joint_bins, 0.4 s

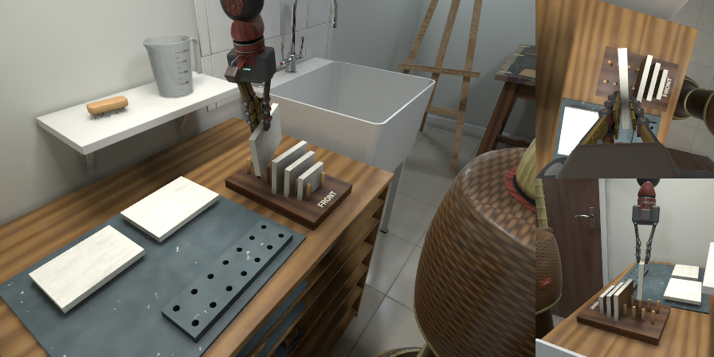R joints -18 8 55 68 -15 50 92, 611 131 966, 6 -19 -98, -90 -43 3, 15. Torso joints 260. Base. Camera 42 613 1310, 62 -55 -56, -67 -75 -1

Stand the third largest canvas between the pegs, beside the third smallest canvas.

156 126 129 132 173 122 119 1 128 128 128 128
